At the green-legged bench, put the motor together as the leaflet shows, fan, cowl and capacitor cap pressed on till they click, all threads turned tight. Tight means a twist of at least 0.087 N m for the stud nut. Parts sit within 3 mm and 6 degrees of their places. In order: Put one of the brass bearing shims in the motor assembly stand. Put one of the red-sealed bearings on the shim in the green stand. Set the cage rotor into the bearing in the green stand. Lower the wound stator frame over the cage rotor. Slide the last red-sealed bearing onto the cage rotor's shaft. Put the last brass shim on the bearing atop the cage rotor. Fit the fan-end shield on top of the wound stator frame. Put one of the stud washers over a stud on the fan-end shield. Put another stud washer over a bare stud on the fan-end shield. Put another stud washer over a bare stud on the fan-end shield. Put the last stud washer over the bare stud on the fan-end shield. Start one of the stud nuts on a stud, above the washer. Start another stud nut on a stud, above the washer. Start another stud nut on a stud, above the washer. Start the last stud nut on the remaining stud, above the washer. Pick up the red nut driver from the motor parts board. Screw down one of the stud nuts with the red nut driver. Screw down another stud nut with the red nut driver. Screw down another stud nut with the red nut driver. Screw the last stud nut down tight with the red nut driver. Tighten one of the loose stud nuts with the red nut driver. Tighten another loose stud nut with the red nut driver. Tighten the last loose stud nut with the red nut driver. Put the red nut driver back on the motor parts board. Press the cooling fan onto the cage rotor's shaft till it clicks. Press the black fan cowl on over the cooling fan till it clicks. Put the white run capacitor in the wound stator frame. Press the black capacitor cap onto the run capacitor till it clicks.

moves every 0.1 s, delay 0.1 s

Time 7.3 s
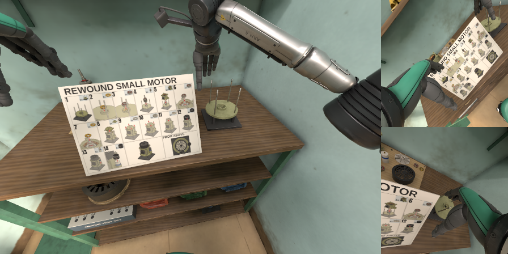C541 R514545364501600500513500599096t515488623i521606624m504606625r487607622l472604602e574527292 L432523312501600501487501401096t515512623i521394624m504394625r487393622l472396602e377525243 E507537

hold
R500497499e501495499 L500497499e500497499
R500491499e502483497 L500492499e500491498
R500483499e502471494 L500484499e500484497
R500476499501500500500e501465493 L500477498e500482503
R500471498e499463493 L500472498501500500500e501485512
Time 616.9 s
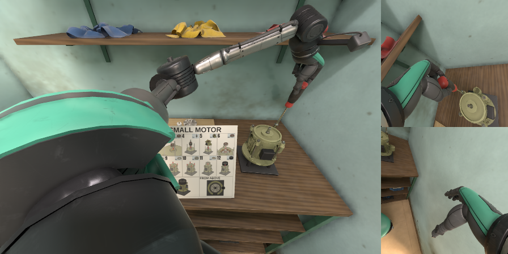C539 R609524184500600500576500565096t515488623i521606624m504606625r487607622l472604602e564535115 L600547364506600507413509452014t515474624i515434625m507455563r490457556l478458551e496532347 E557539

L500501500500514503500
L500501500499510502500
L500502500499507501500
L500502501500506501500t502462484
L500502501500506502500
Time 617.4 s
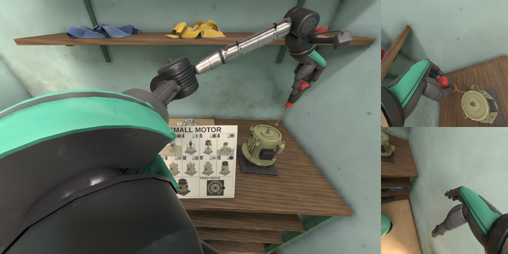C539 R609524184500600500576500565096t515488623i521606624m504606625r487607622l472604602e564535116 L600548364505600506404506471014t516474624i515434625m507455563r490457556l478458551e496532347 E557539

L500502501500508502500
L500502501500512503500
L500502501500516504500
L501502501500519504500
L501502501500520504500
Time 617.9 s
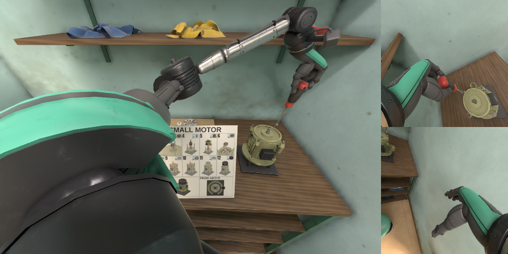C539 R609524184500600500576500565096t515488623i521606624m504606625r487607622l472604602e564535116 L600548364502600505400502491014t515474624i515434625m507455563r490457556l478458551e498532346 E557539

L500502501500520504500
L500502501500519504500
L500502501500515503500
L500502501500510503500
L500502501500507502500
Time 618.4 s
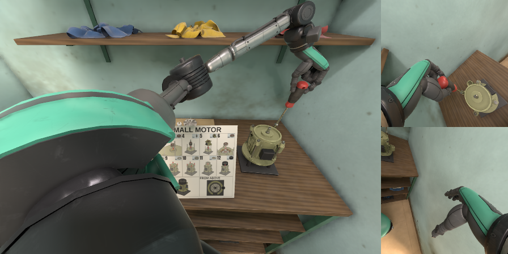C539 R609524184500600500576500565096t515488623i521606624m504606625r487607622l472604602e564535116 L600548364499600505402498520014t515474624i515434625m507455563r490457556l478458551e505531344 E557539

L500502500500507502500
L500502501500507502500
L500502501500507502500
L501501501500511503500
L501501501500515504500
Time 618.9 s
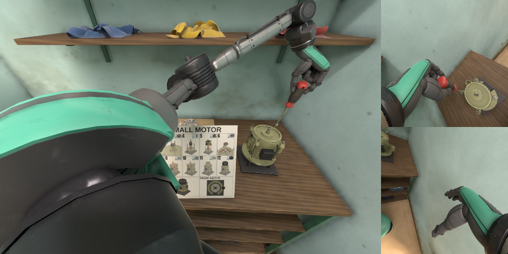C539 R609524184500600500576500565096t515488623i521606624m504606625r487607622l472604602e564535116 L600548364497600506406495534014t515474624i515434625m507455563r490457556l478458551e509530342 E557539

L501502501500512503500
L500502500
hold
hold
L499494501500498500500
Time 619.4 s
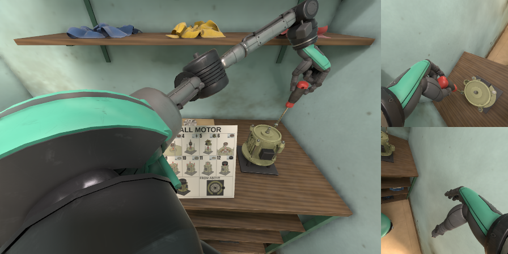C539 R609524184500600500576500565096t515488623i521606624m504606625r487607622l472604602e564535116 L600548364495600506412493546014t515474624i515434625m507455563r490457556l478458551e514527339 E557539

L499489501500493499500
L499488500500479496500
L498494500500465494500
L496498499500452491500
L497499499500446490500
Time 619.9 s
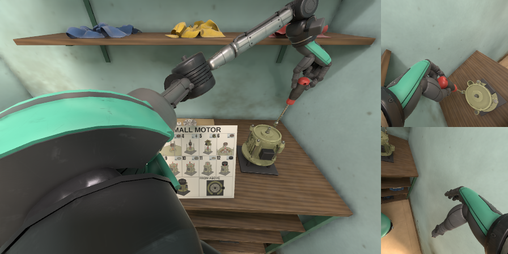C539 R609524184500600500576500565096t515488623i521606624m504606625r487607622l472604602e564535115 L599545364498600505402497521014t513474624i515434625m507455563r490457556l478458551e506529342 E557539

L498500498499443489500e476503508
L500500497499442489500
L501499498500442489500
L501499498500442489500e522494493
L500499499500441489500t506462483
